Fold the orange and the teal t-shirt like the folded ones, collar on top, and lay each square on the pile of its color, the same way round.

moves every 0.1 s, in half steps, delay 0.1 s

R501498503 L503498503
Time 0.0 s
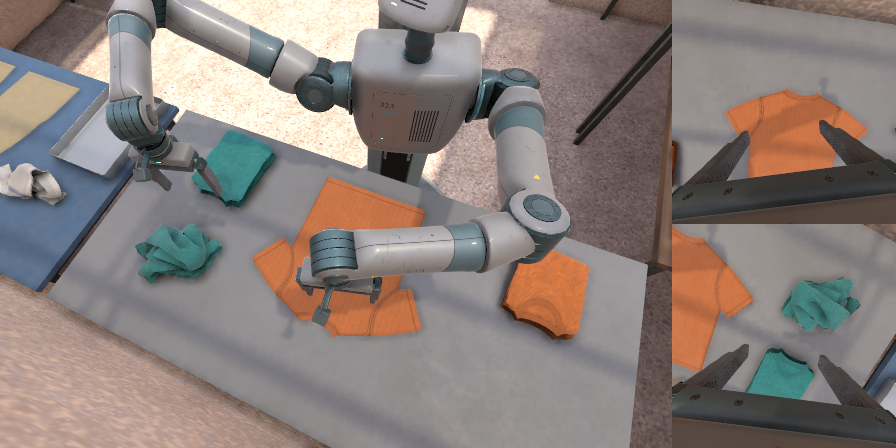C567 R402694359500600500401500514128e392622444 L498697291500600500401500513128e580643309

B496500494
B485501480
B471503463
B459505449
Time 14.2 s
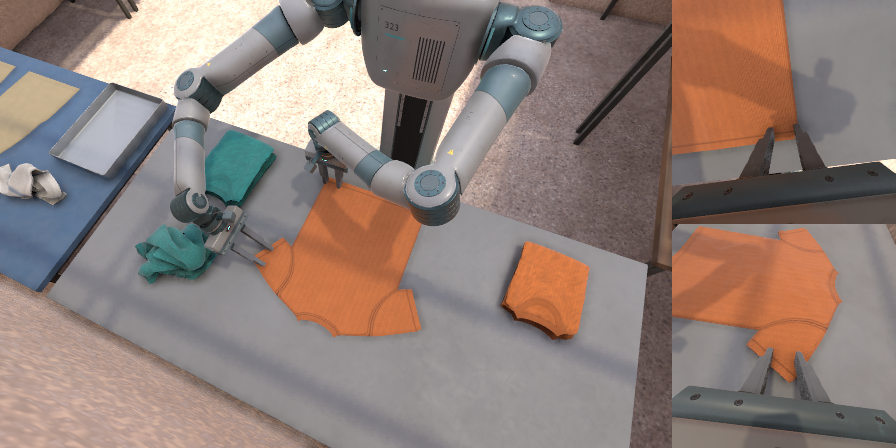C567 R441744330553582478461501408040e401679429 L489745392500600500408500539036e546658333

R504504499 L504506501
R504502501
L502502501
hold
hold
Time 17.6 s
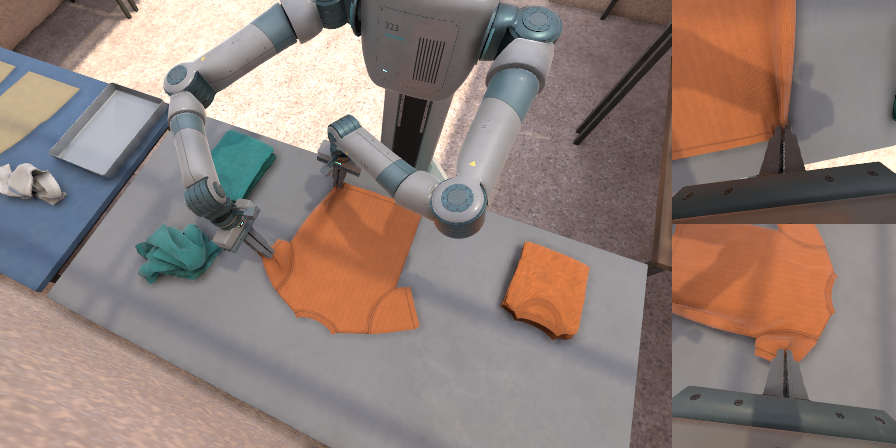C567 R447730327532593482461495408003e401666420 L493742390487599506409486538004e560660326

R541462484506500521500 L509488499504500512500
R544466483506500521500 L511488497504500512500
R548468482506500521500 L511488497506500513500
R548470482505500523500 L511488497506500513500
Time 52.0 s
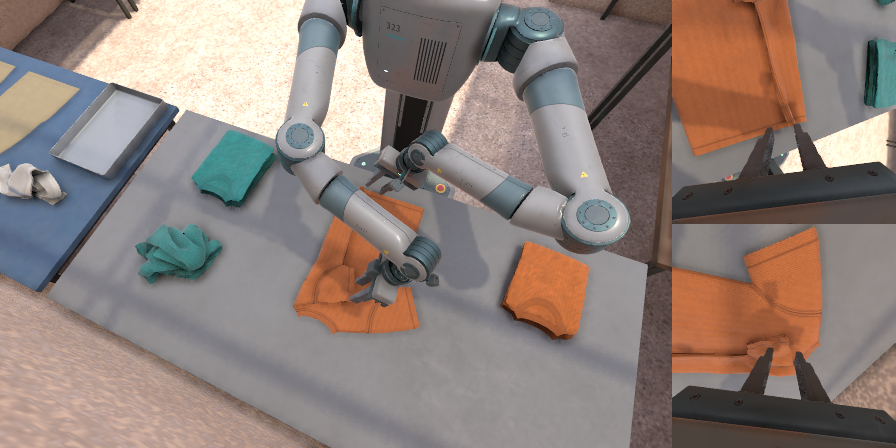C567 R507726300459591496469482407039e473653364 L523727377465592515415462536040e610648315

R510444501489504463500 L554458476485500463500
R506456500492502474500 L542468482488500473500
hold
R501488503498500493500
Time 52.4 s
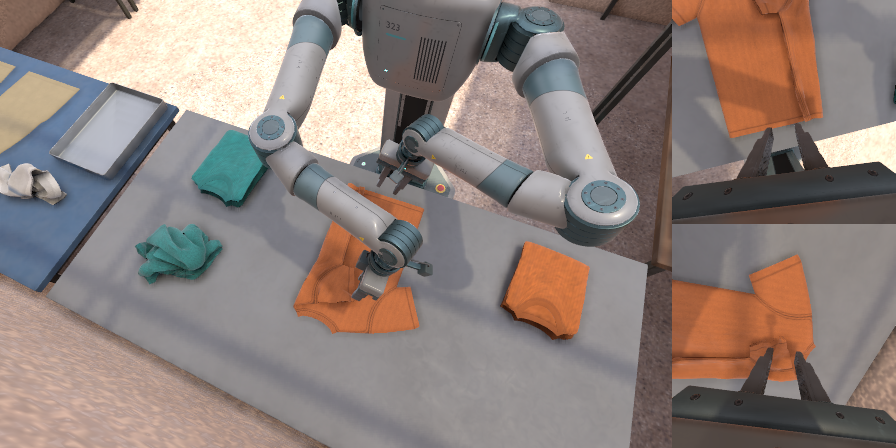C567 R508719300476597491465483408039e464651366 L531721373482598508410480538040e606637315

hold
R499498502
hold
hold
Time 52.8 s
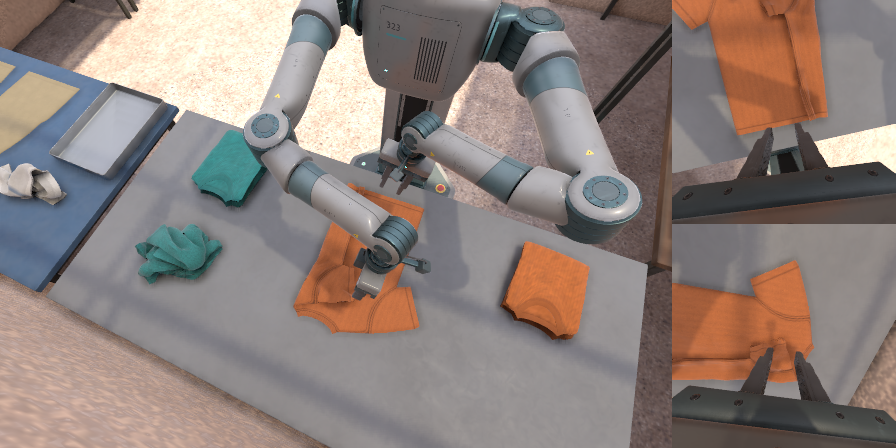C567 R508718300478597491464483408039e463651366 L532721373484598507409482538040e605636315

hold
L499500504
L497500503
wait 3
R482492515501510496500 L523490487499508502500
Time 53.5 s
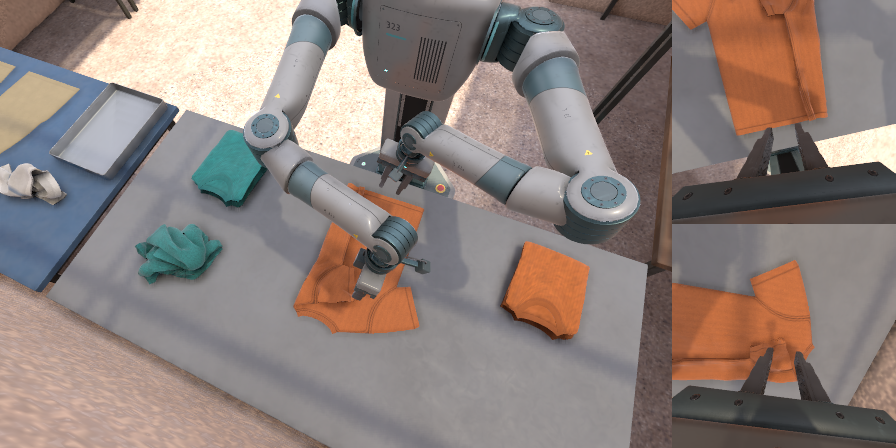C567 R508718300478597491464483408039e463651366 L532721373484598507409482538040e605637315

R463486528501520492500 L548482470499516504500
R451482540502528488500e435498523 L566476454496522505500
R453480547501530485500 L570474447496524507497
R456482551503532484500 L567476444496526507500e635480526
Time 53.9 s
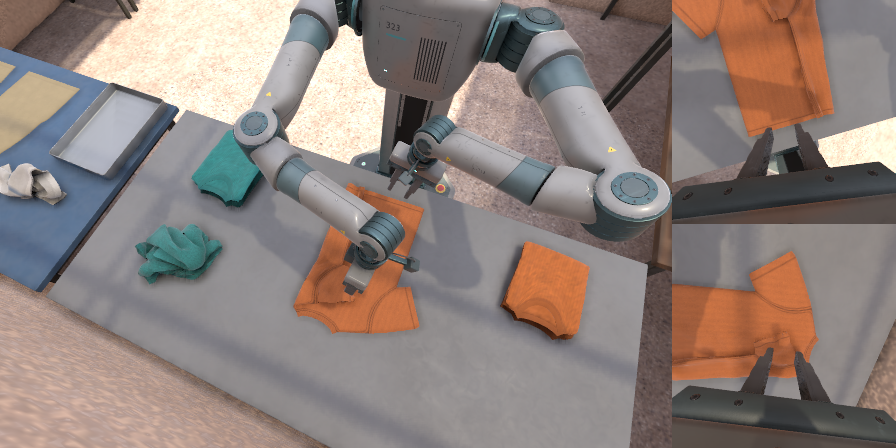C567 R502716304482598493453485413039e454651369 L540718367482598507414480547037e621634316

R461484553503532484497 L564478441496526507500
R467486554503532484500 L559480437496526505500
R473488554503534484500 L556484434496526505500
R480490554503534486500 L552486433496526505500
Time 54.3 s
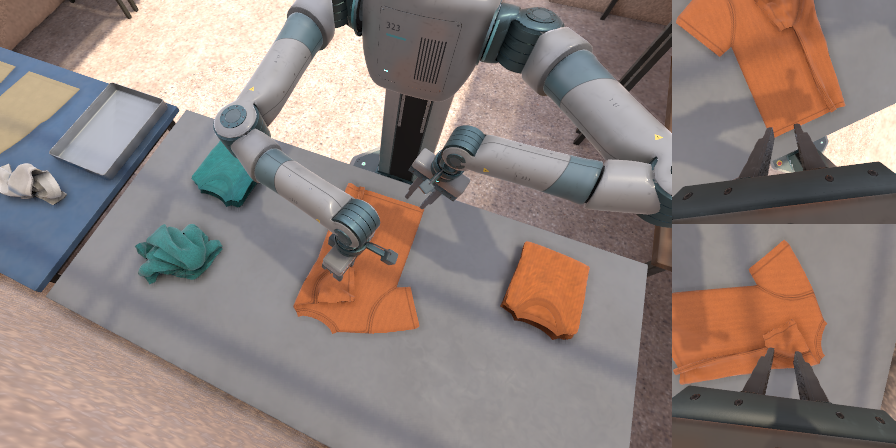C567 R497714312490599497437491423036e444652374 L550715357479597508423478559037e641632322

R488492555503532484500 L550488432496526507500
R497494554503532486500 L546490433496526507500
R504496552503532486500 L542494432496526507500
R514498553501534490500 L537496428494530513500
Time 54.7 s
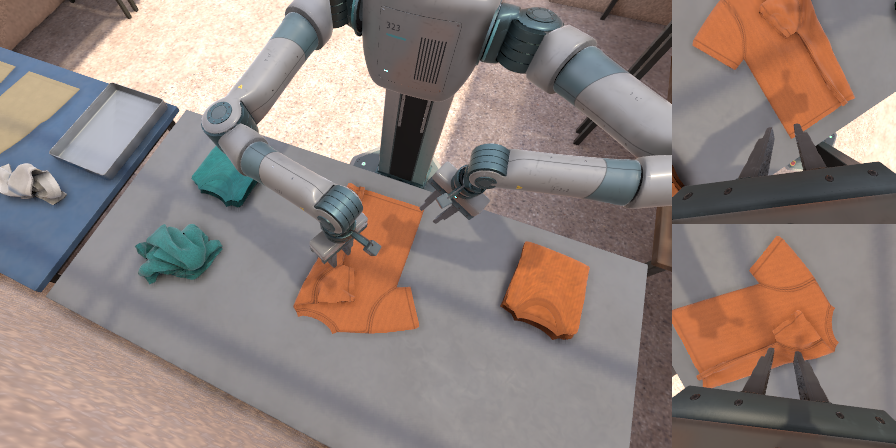C567 R496713320497600499424497435036e436655379 L557714346476597510433476570037e656634328

R522500556502536494497 L533500420492534516500
R530502563501536496500 L531502413492536523500
R538502570501536498500 L528504404490538524497
R546504577501536498500 L524508396489538526500e541522528
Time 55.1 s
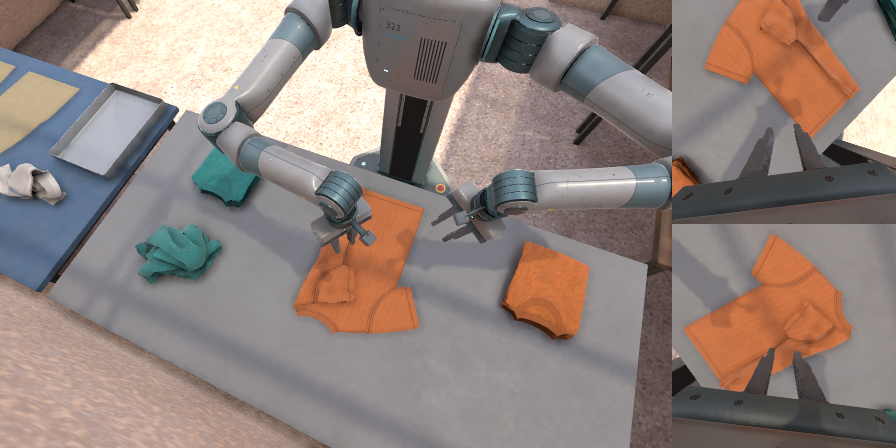C567 R500713329500600500412500452033e434658381 L562714333468594512450473582034e667638335

R551506580500536500500e503504499 L519510392489538526500
R554510583502538501500e508502494 L513512391489538526500
R559512583502538501497e514504490 L511514392489538526500
R561512582503538499500 L506514394489538526500
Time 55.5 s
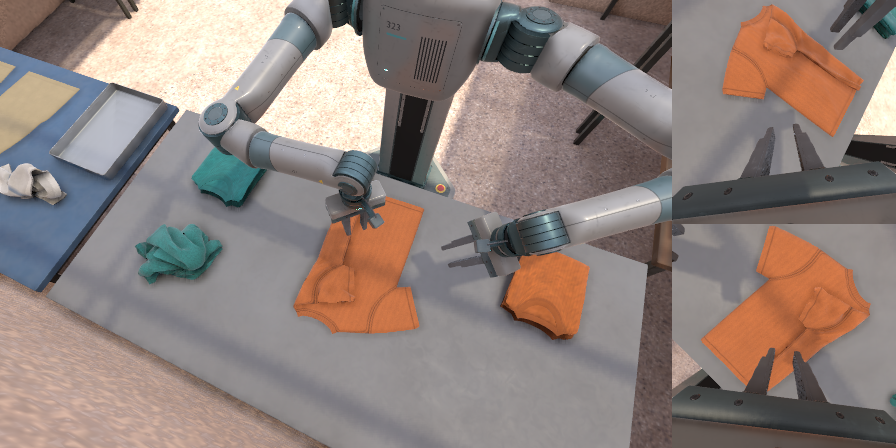C567 R509715342499600499404499470033e434659381 L565716315458589516472471592034e671642337

R561512577501536498500 L501514401489538526500
R559514570501536498500e522494484 L495516414489538526500
R557514563501536498497e530488480 L487516424489538526500
R556516554502534501500e537492477 L483518437488532523500
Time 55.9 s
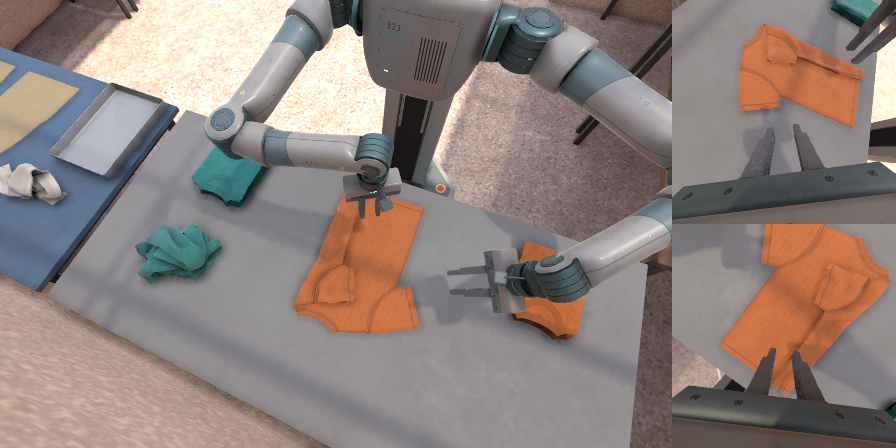C567 R518717353500600499401500490029e438659378 L565719300450584521496473596034e667647335

R556520548501530503500e544504475 L477520448487528521500
R558526540501528503500e553518473 L473524455485522518500
R561530537501526503500 L469528460486520516500
R567536533501526503500 L465530465486520516500e459530478
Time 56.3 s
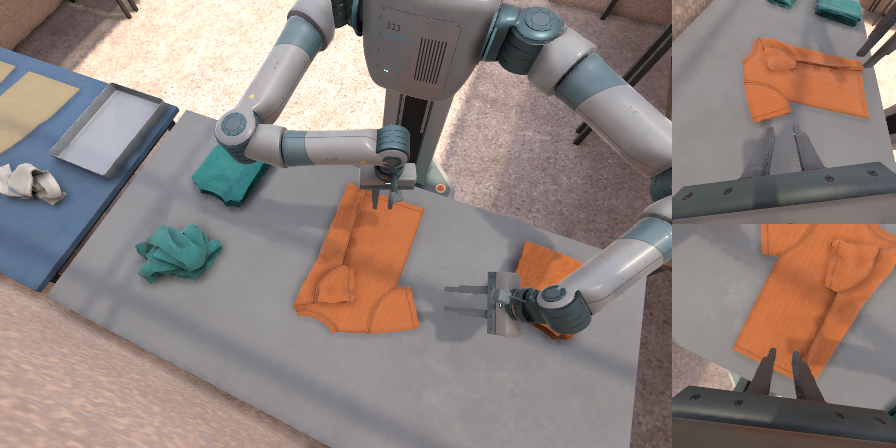C567 R528721359498600500400498506029e446661374 L561723292444579524513480597034e662652332

R570540530501526504497 L461534470488520517500
R572544524501528504500 L458538475488520517500
R576548519501528504500 L452540480488518517500
R577554515501526503500 L448542485487518515500
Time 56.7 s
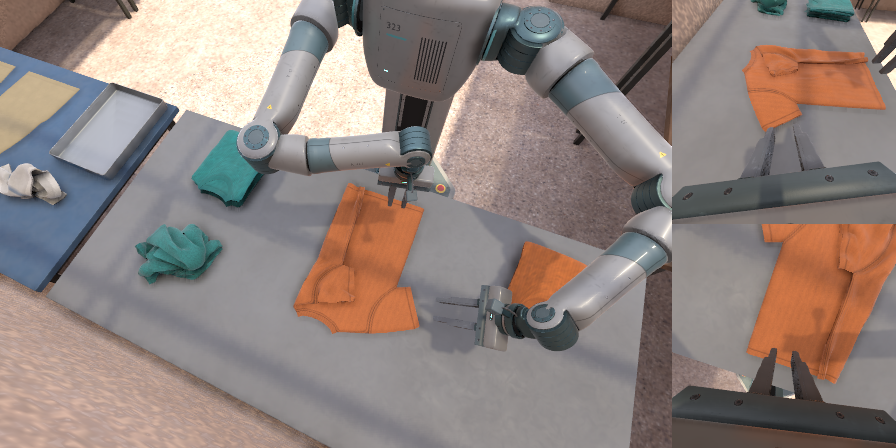C567 R539728363496600502402495521026e458666370 L555729287439575525525488596034e655657328

R581556510499526502500 L442544491487518515500
R582558506499526504500 L437546498486520516500
R580556501499524504500 L437546504489520515500
R557542500499518502500 L454534506492514512500
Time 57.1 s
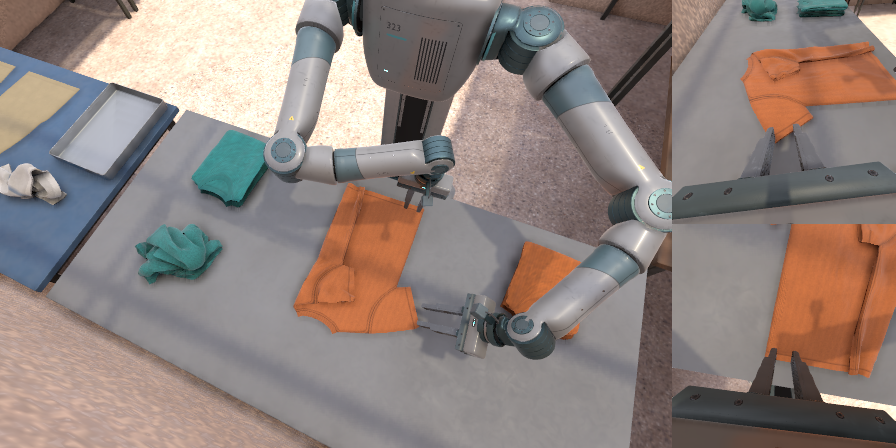C567 R552737364494600503406493535026e472673368 L546737286436572527536497593034e647665326

R532524500
L488504504
L494498504
R501498503500500500500
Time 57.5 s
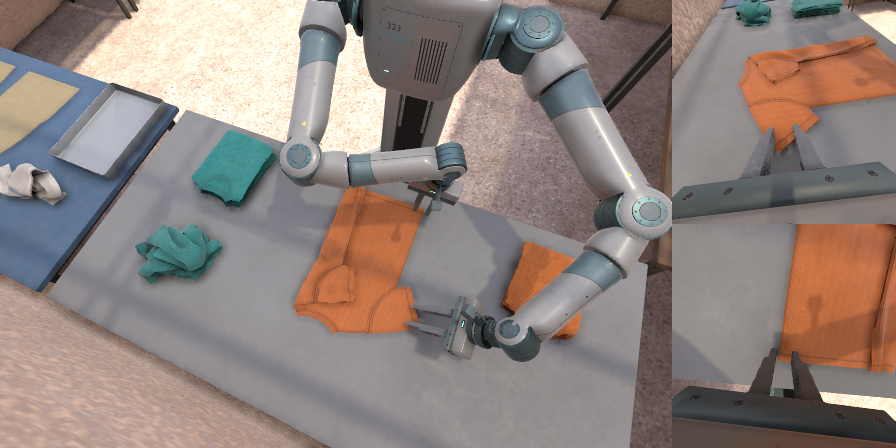C567 R556740364494600503408493539026e476675367 L542739286435570528539500592034e645668325

hold
R499498502
hold
hold
hold
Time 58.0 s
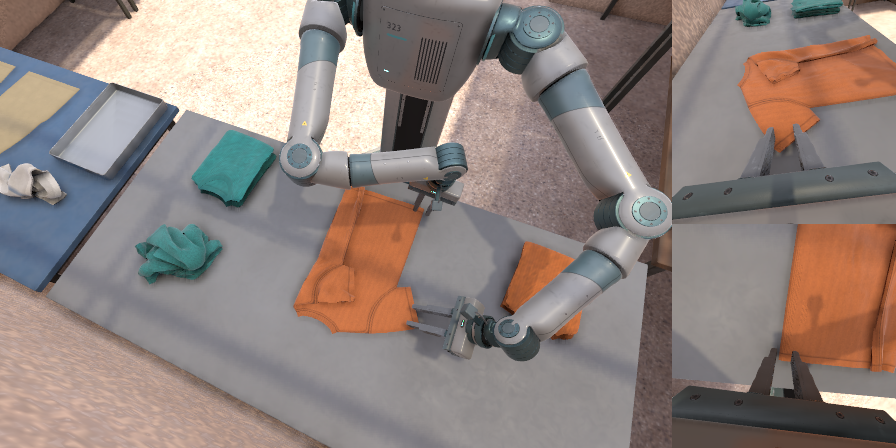C567 R556740364493600503408493539026e476675367 L542739286435570528539500592034e645668325

R497498503 L499494502e493494496
hold
hold
hold
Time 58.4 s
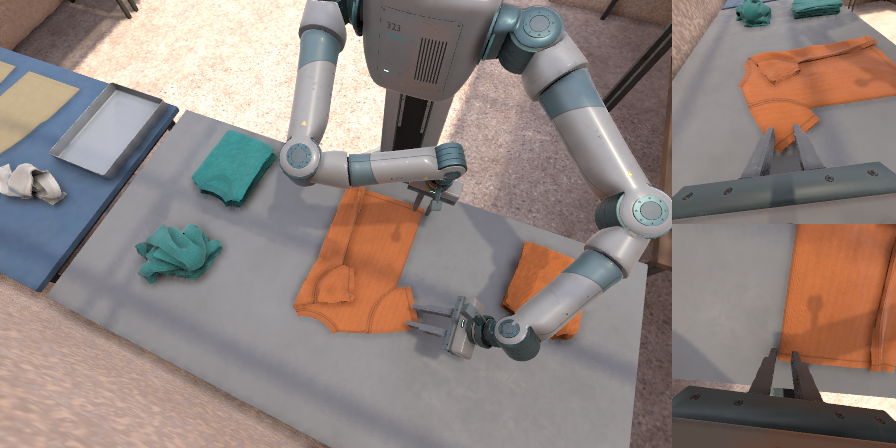C567 R556740364493600503408493539026e476675367 L542739286435570528539500592034e645667325

hold
R501508504 L492508504
R500520506 L487516506
R499526508 L483522507
R498526506 L485520506
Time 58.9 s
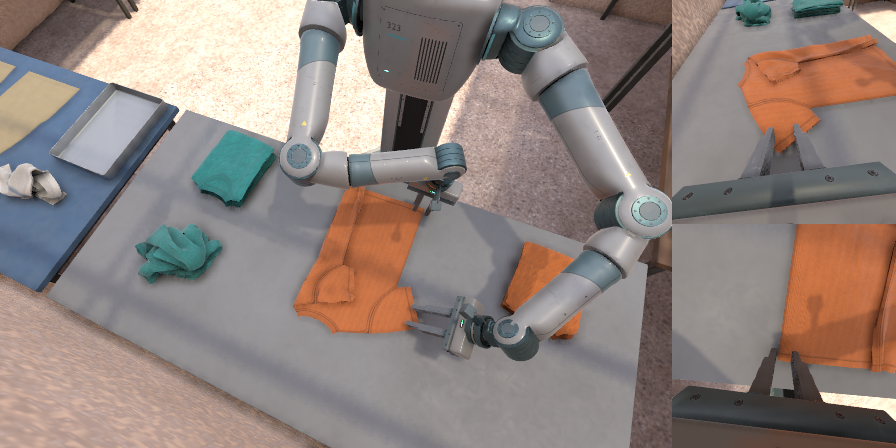C567 R556742364493600503408493539026e476677368 L541740287435570528539500592034e643668325

R498520506 L490518505
R499516504 L494514504
R499510502 L497510503
R499508502 L497506503
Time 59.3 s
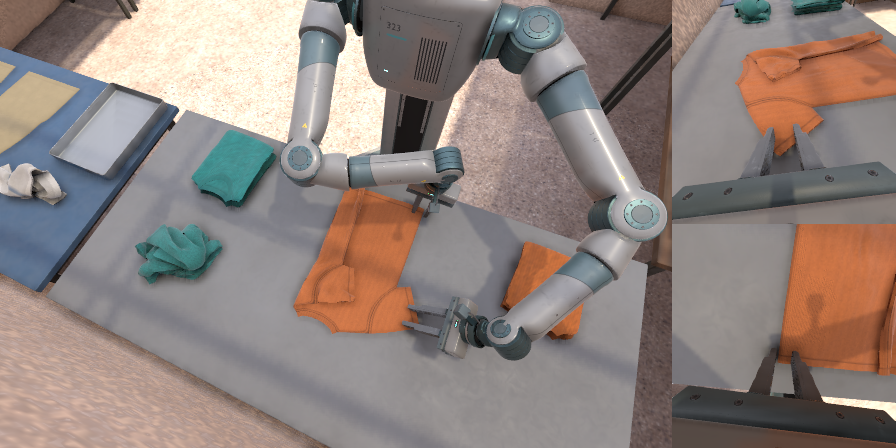C567 R556746365493600503408493539026e476679369 L540743287435570528539500592034e642670325

hold
hold
hold
R499502504500500500495 L498502499500500500492
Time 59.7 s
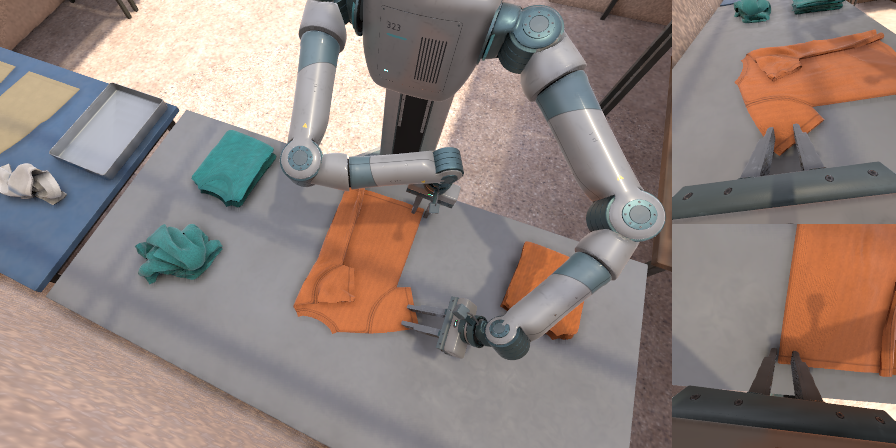C567 R556746365493600503408493539026e476679369 L540744287435570528539500592034e642670325

R497502503500500500491 L496502499500500500490
R494502504 L497502497498500499495
R494502504500500500494 L497502497498500499490
R492502506 L497502495
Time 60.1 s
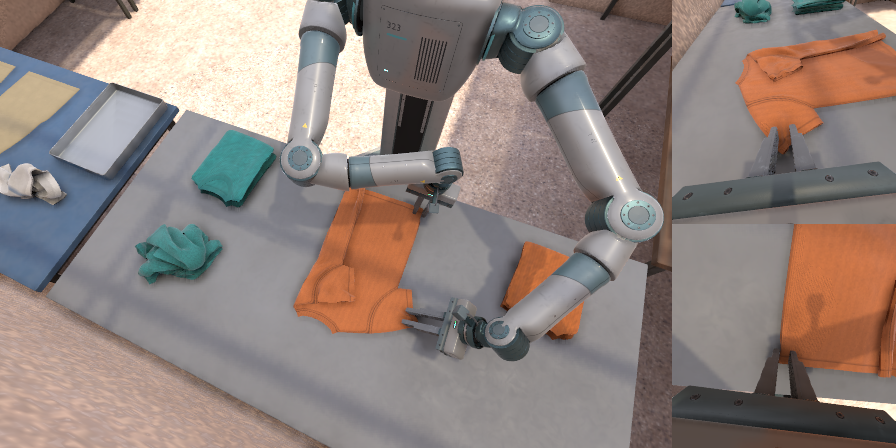C567 R555746365493600503408493539012e475679369 L539744286434570528539500592014e641670325

R494504504500500500497 L497502495501500498496
R492504504 L498502493
R492504504500500500497 L497502495501500498497
R492504506 L496502494
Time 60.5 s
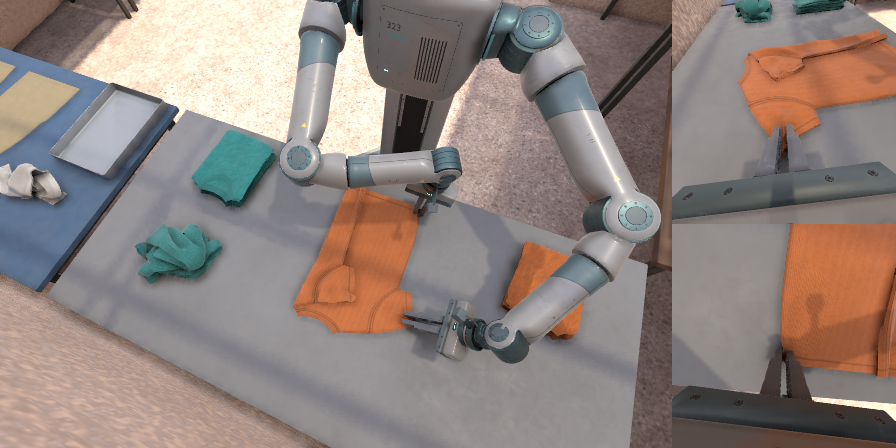C567 R555746365493600503408493539003e475679369 L539744285435570528539500592006e640670324

L496502494498500499495
R492504506 L496502494
R492504506 L497502495
R492504506
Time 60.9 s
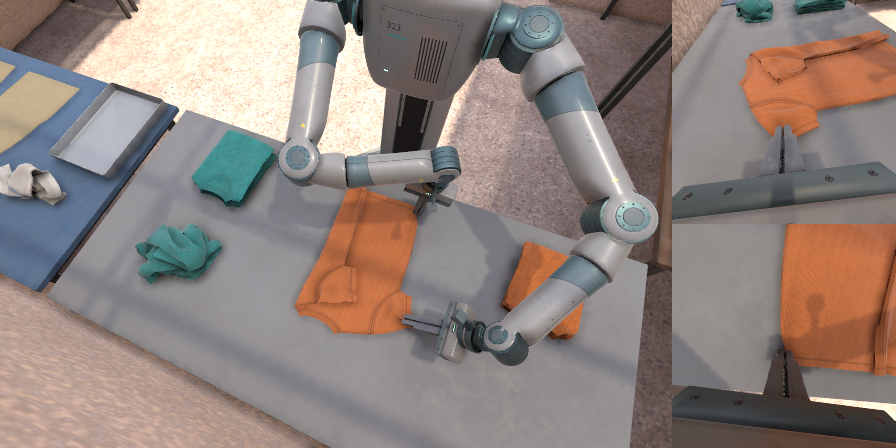C567 R554746365493600503408493539003e474679369 L538744284435570528539500592003e639671324

L499502497
hold
hold
hold
R497500503499500496500 L499490502494500492500
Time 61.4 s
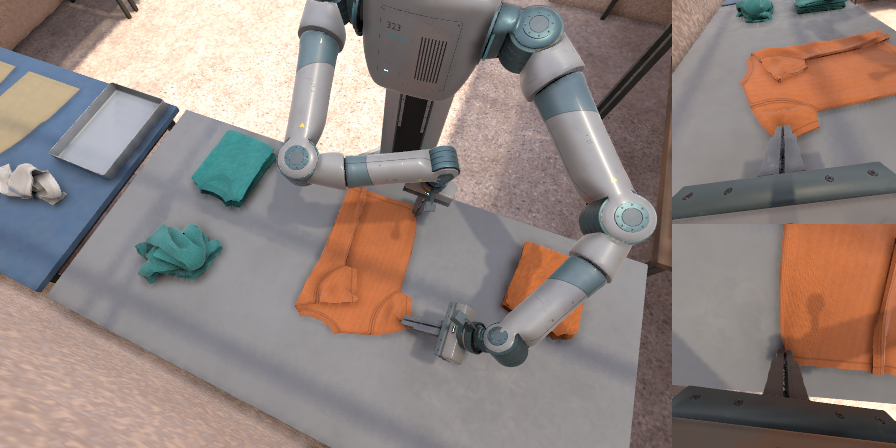C567 R554746366493600503408493539003e474679369 L538744284435570528539500592003e638671324

R497496503496500492500 L497480501490500486500
R494492504496500488500 L495468503485500480500e496446486
R494488504494500487500 L492462506484500478500
R494484506494500487500 L489460507485500476500
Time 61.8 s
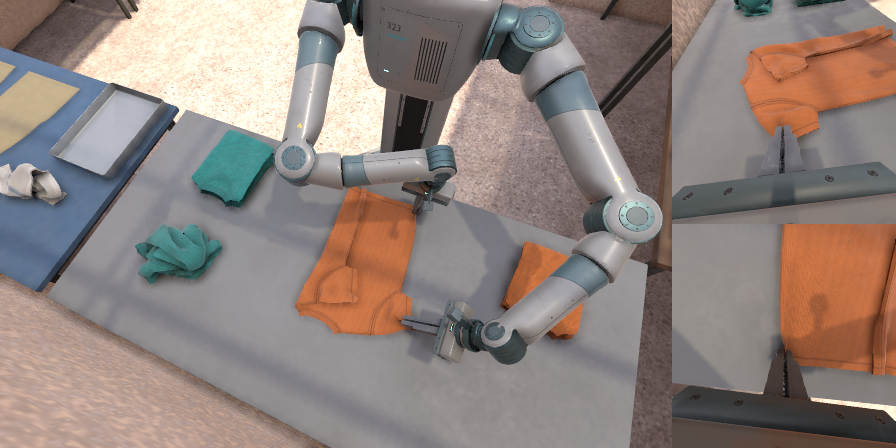C567 R553746366497600501408497539003e470680370 L538741284440576524539502592003e639664322

R494484504494500487500 L487462508485498476500
R494484506496500486500 L482464509485500476500
R492484506496500486500 L480464510484500478500
R491484508496500488500 L477466511484500478500
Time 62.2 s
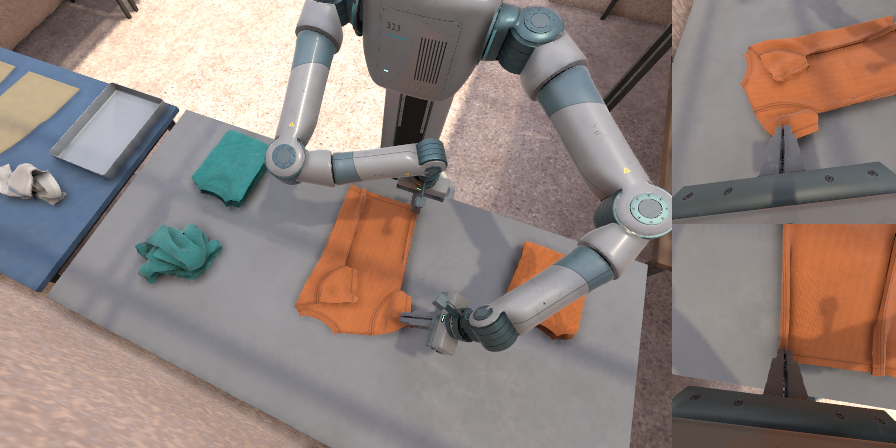C567 R552743366505600498408505539003e464680372 L536736285450585518539504592003e636655320

R489486507494500487500 L475466513485500476500
R491486508494500487500 L472468516485500476500
R489486507494500485500 L470470515485500476500
R487486508494500485500 L467472516484500478500e441448487
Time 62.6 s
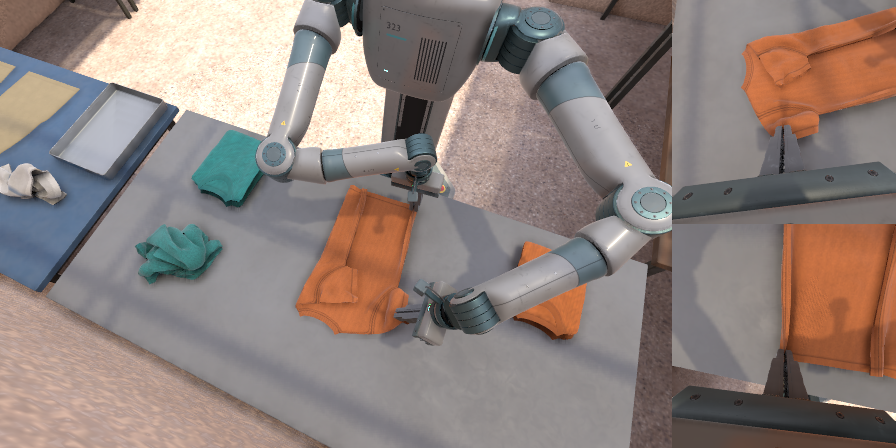C567 R551741367511599495409512539003e458681374 L532731286461592510540507591003e630647318

R487488508496500488500 L465474518484500478500
R485488508496500488500 L464476520484500478500
R485488508496500488500 L462478519485500476500
R485490508494500487500 L460480518485498476500
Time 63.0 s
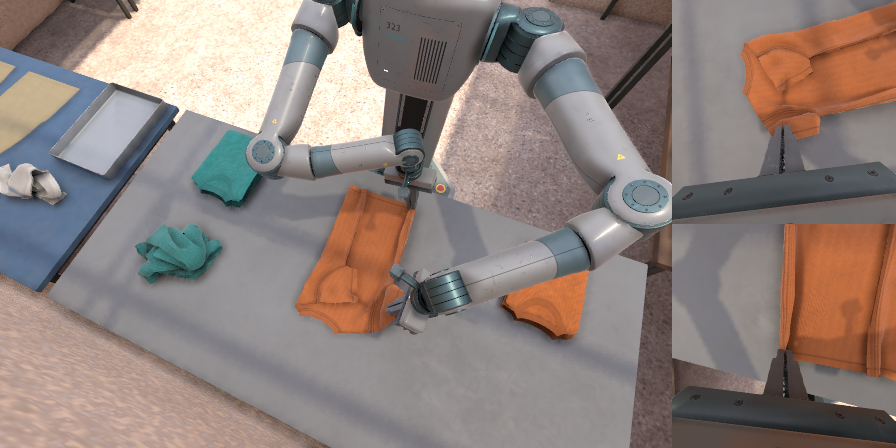C567 R549739368518598492410520538003e452682378 L526727289473596503541509591003e620639316

R485490508494500487500e454504525 L460484520485500476500
R484492509494500485500 L457486522484500478500
R484492509494500485500 L459488522482500477500
R484494509494500485500 L457492522484500478500
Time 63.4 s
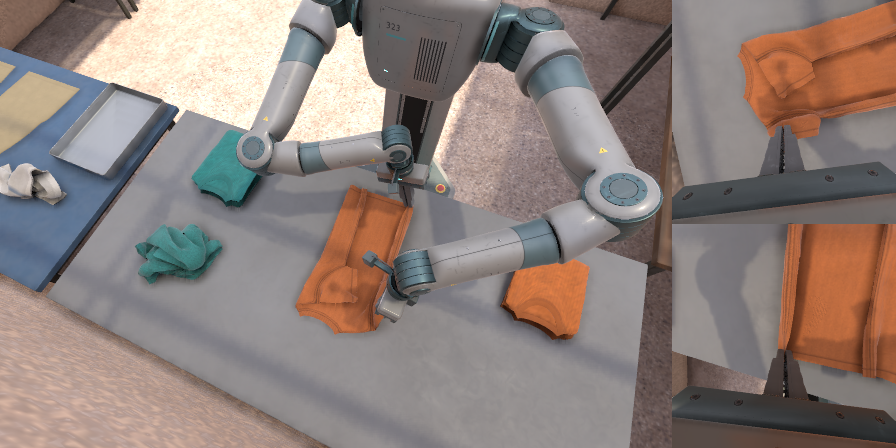C567 R546738368525596489411528537003e445683382 L520725292485599495542511590003e607633315

R484494509494500487500 L457494522484500478500
R484496509496500488500 L458498520484500478500
R485496508496500488500 L460500520484500478500e399484513
R484498509496500488500 L460504520482500477500e393486517
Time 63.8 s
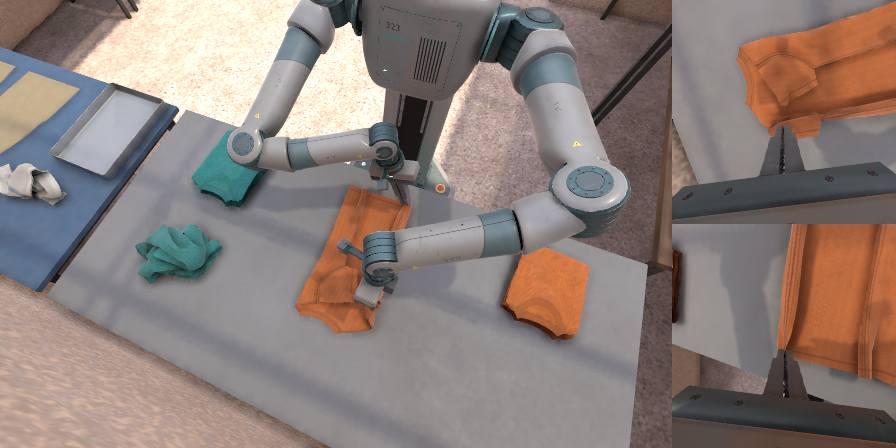C567 R544737369532594486414535537003e438685387 L513724295497599486544513589003e593630316

R485498508494500487500 L462506519483500475500
R487500508494500487500 L462508519484500478500
R487500508494500487500 L465510518484500478500
R487502506494500485500 L465512518484500478500
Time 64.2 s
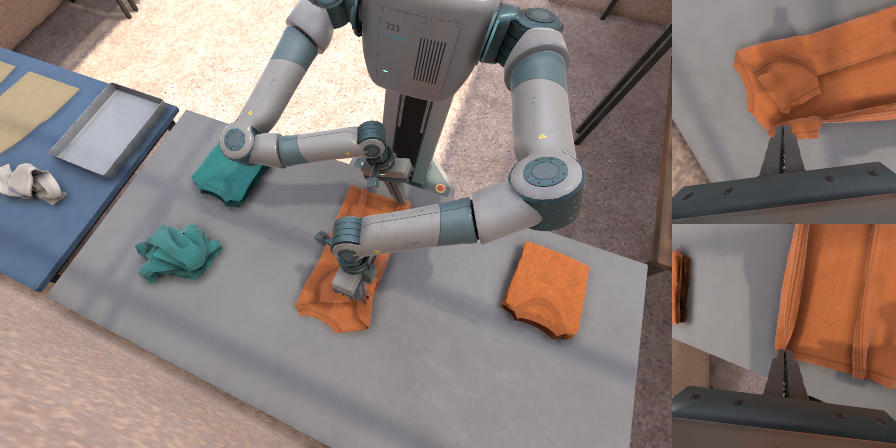C567 R541737371538591484416542535003e432688393 L507726297510597478545515588003e577628320

R489504507494500485500 L467516516484500478500
R489504507494500485500 L470518515484500478500
R489506507494500487500 L472520514484500478500
R492506506496500488500 L475522513484500478500
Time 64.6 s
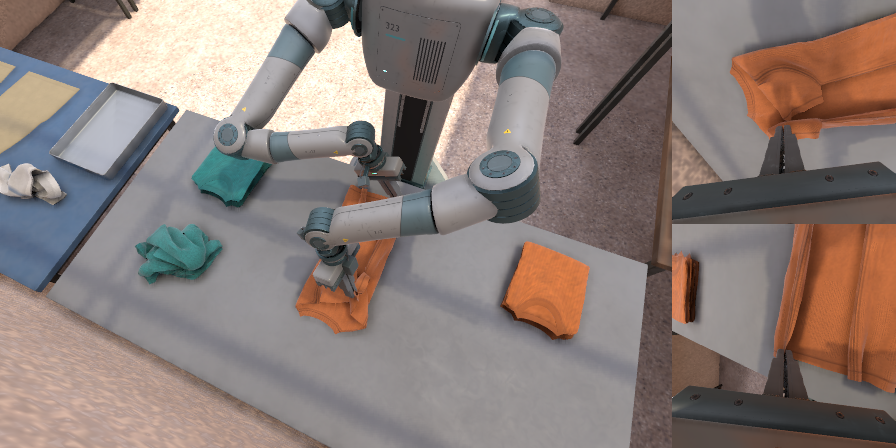C567 R539738371545587481420549534003e426691400 L502729300522593470547517587003e563631324

R494508506496500488500 L477526513484500478500
R494508504494500487500 L479526512482500477500
R494508504494500487500 L484528509482500477500
R496508505494500487500 L487528508482500477500
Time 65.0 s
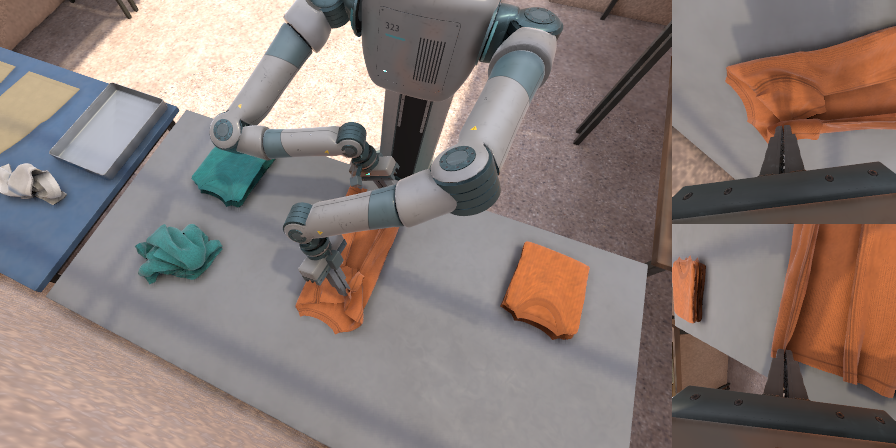C567 R538740372551583479423555533003e422694407 L498733301533587463549518585003e550636330

R497510503494500487500 L489530507484500478500e437564538
R499512502494500487500e484510535 L492532506484500478500e446578535
R499512502496500488500e479510539 L497532503486500479500e458584532
R502508501497500491500 L499524502489500484500e468566527
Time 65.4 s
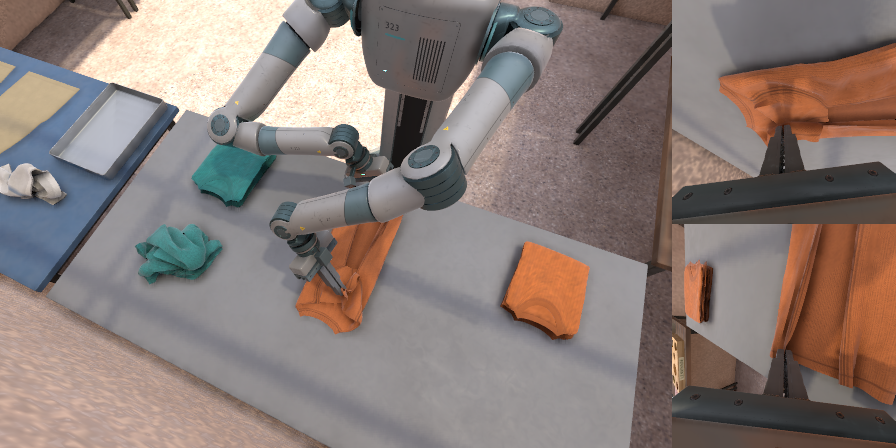C567 R537741372557579476427562531003e418696413 L496738302544578456551518584003e541646336

hold
hold
hold
L504498501
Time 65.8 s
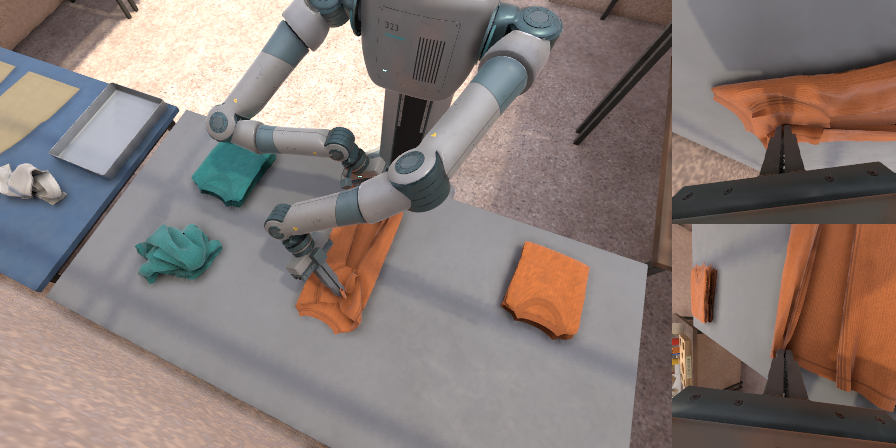C567 R537742372559577475430564530003e417697415 L495740302548574453552519583003e538651338

hold
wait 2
R504498501 L504498501
R508500501 L506498500
hold
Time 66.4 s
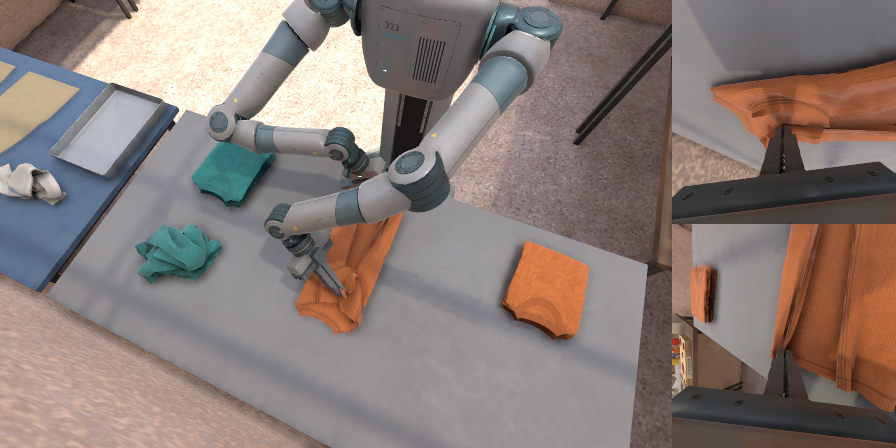C567 R537742372559577475430564530003e418697415 L496740302548574453552519583003e539651338

hold
hold
hold
L500492506
L499486510
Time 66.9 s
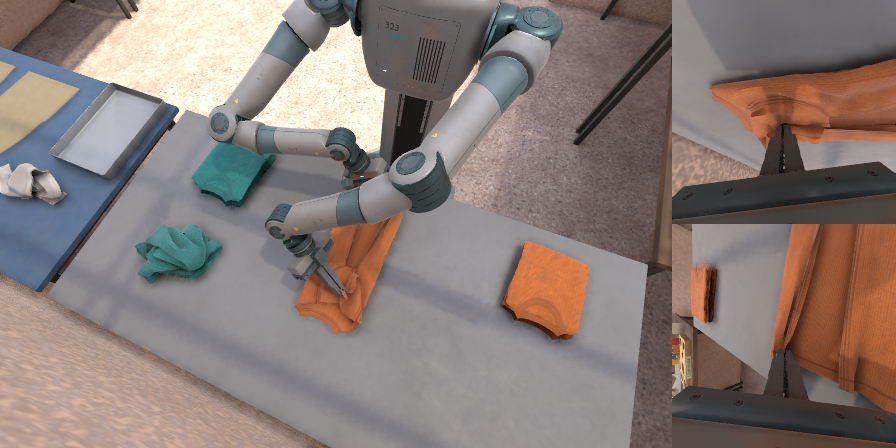C567 R538742372559577475430564530003e418698415 L496740302548574453552519583003e539650338

L496482513
L495486515
L493492515
L493498515
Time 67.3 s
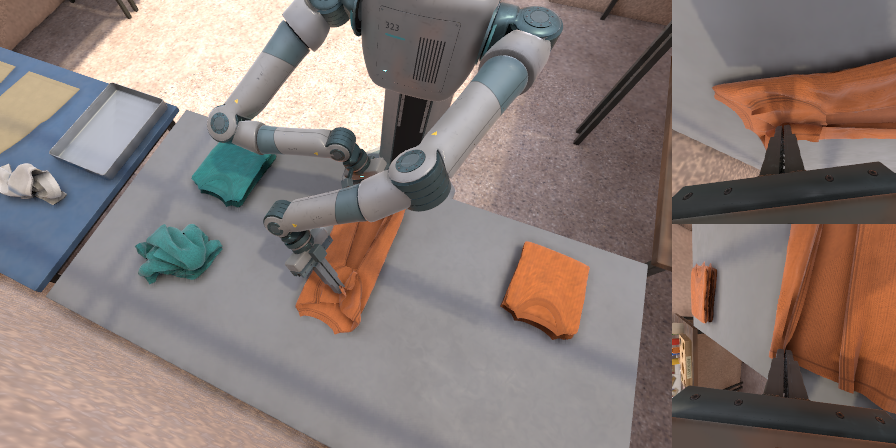C567 R538742372559577475430564530003e418698415 L495738304548574453552519583003e538649338

L493504515
L493508515
L496508511
L499504508
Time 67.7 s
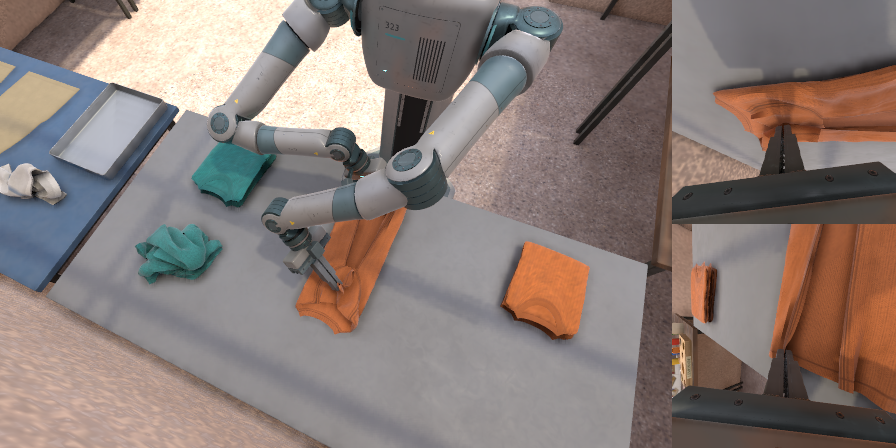C567 R538742372559577475430564530003e418698415 L493739306548574453552519583003e537650339

hold
hold
hold
hold
R504498501500500500505 L502498501500500500510
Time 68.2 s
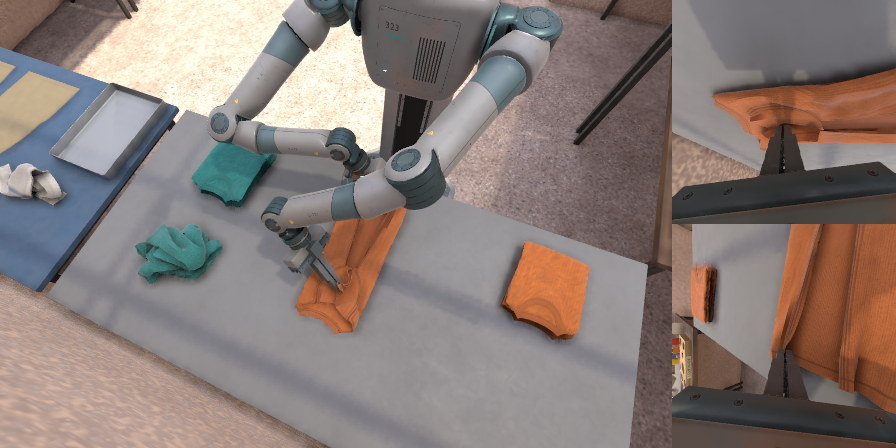C567 R538742372559577475430564530003e418698415 L493740307548574453552519583003e537651339

L502498501500500500507
R501498503500500500506 L502498501500500500507
R501496503
R499494502500500500506 L501496503499500502510
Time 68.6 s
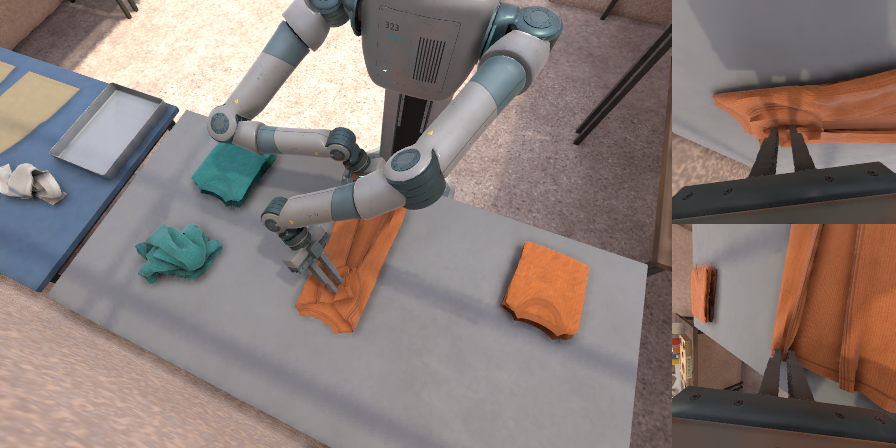C567 R538742372559577475430564530012e418698415 L493740306548574453552519583020e537651340

R499492502
R499492502 L499496502500500500503
R496490505 L496494505
R492486506499500502504 L489490507500500500503
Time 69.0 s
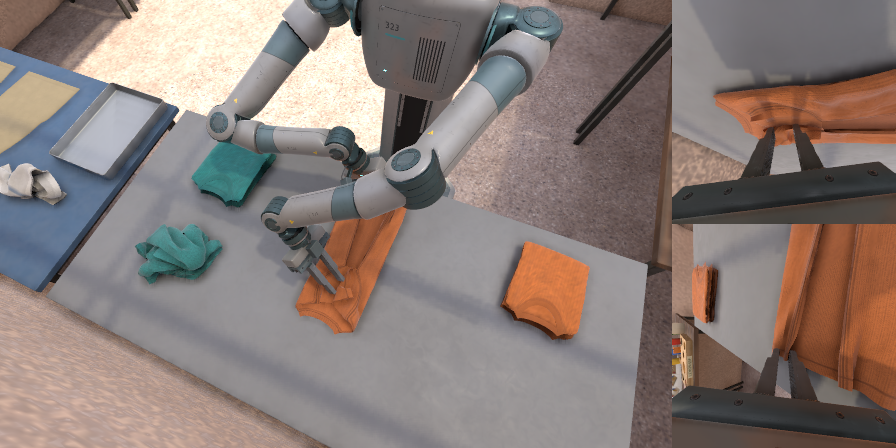C567 R537741372559576475430564530018e417697415 L493740307548574453552519583033e536651340

R487482508 L482484511
R482476511 L474478515500500500504
R475474511500500500500 L473472518
R472472514500500500504 L475470519
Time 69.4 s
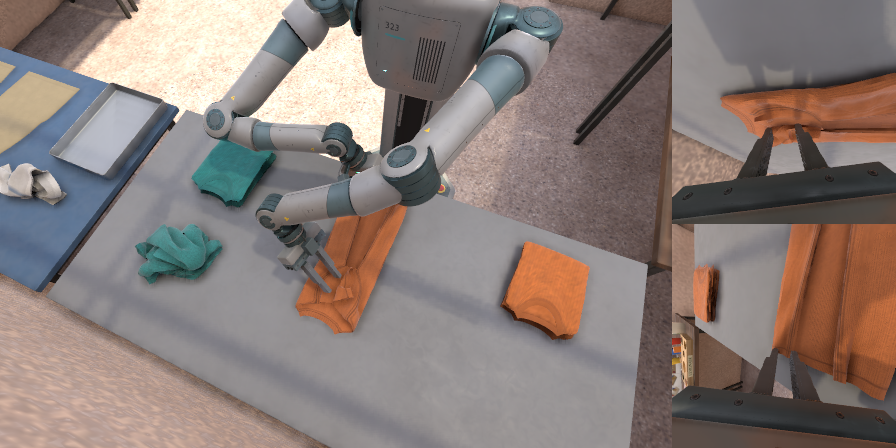C567 R534738374559577475429564530022e415694417 L489737309548574453552518583040e533650342

R470472515503500505500 L487468515502498507500
R470474515506500515500 L498468512508494515500
R468476515509500522500 L509468511511488525500
R468476515512500527503 L519468513516486528497
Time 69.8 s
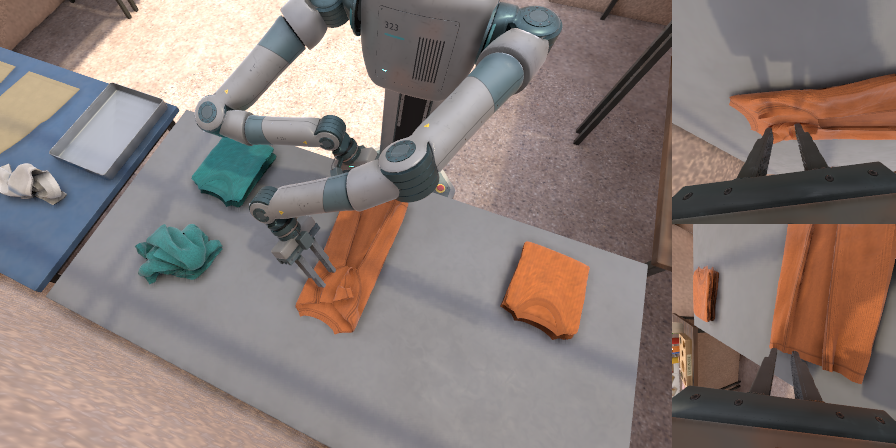C567 R529734376555580477426560531026e412689416 L487732311545578456549519585040e536646340

R465478516513500530500 L525468519517484531500e573456446
R463478517513500530500e507434448 L530466523517484531500
R460478518513500530500 L539466528515484530500
R456478517513500530504 L547464530516484528500
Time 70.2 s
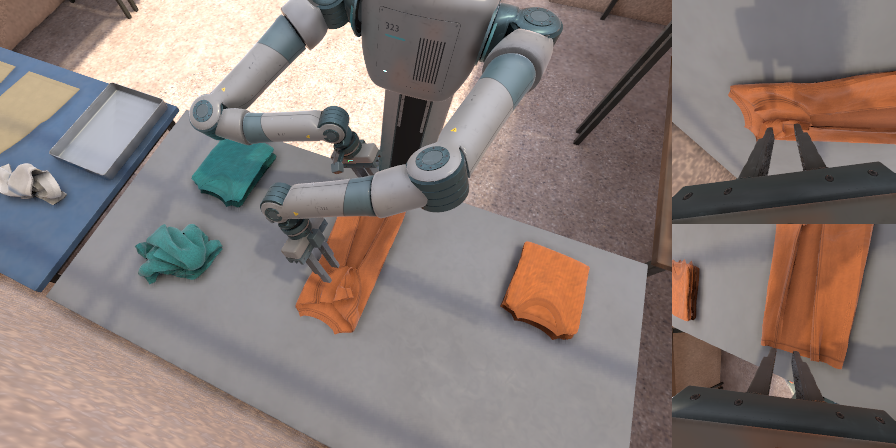C567 R523731378542589482418545535029e413679408 L491727314534588467538519590037e548639331

R454478518513500532500 L556464534518484529500
R454478518513498532500 L563462534517484531500
R452478518513498532500 L573462535517484531500
R449478519513500530503 L578460537517484531500
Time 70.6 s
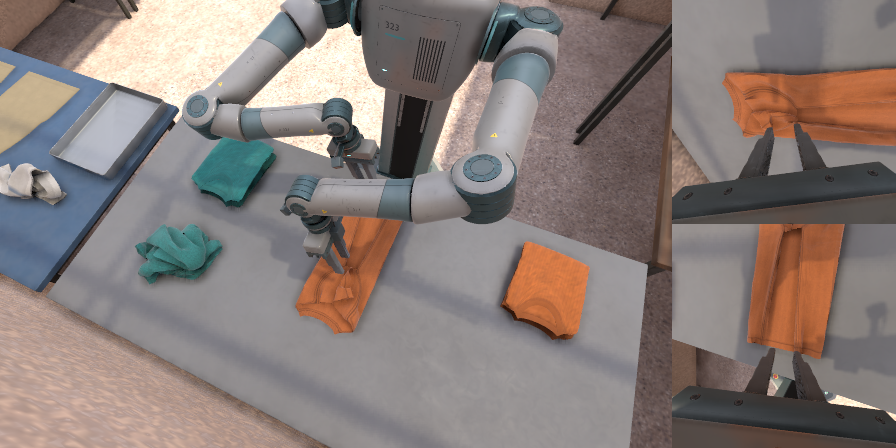C567 R515727381526596489412529537033e415670401 L500722319521595477528517595037e567634322

R447480520513500530500 L589460538518482529500
R444480522513500530500 L595458538518484529500
R454484516511500525500 L580466531513486523500
R471488511 L554478520
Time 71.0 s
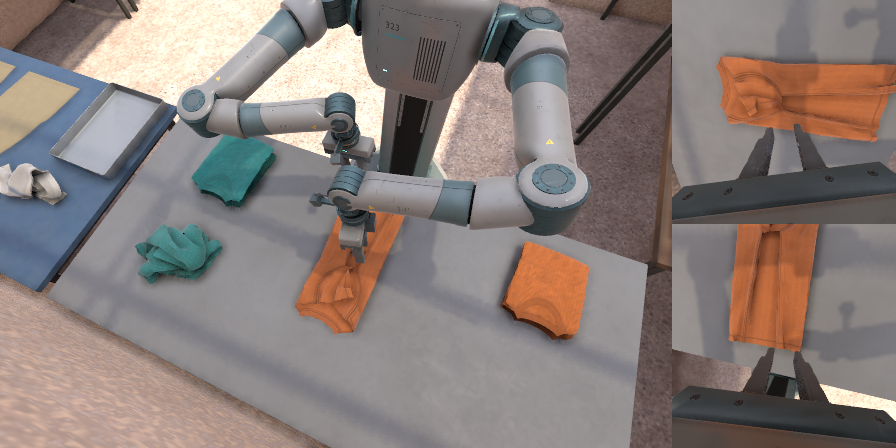C567 R507725384511599495409512539036e416662398 L514716324507599486517512598037e591632317

hold
hold
hold
hold
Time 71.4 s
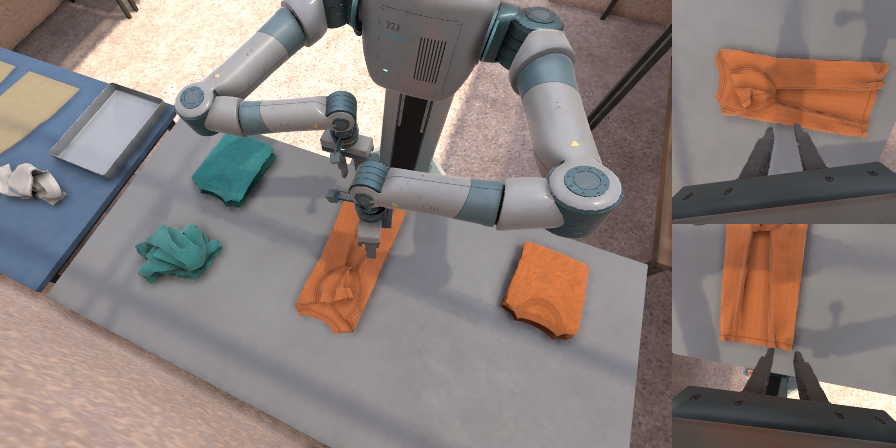C567 R505724384508600497408509539036e416661397 L517715325504599488515511598037e595631316

R502498501499498502500 L504498506502500501497
R501500503497486501500 L518502521501504503500
R497500503497472503500 L532506538503506503500
R494502504497462503500 L544510551503508505500e539502498
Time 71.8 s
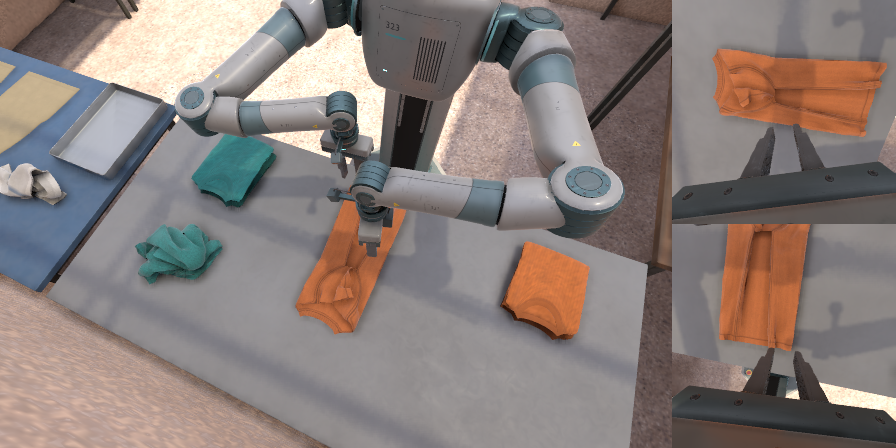C567 R505724384508600497406509533036e416661397 L519715328503599489516511598034e597632316

R494502504497456503497 L547510556503510505500e543506497
R494502504497456503500 L549512556503510505500e543510497
R496504505497454503500 L547514556504510506500e540514499
R496504505497454503500 L545516555505510504500
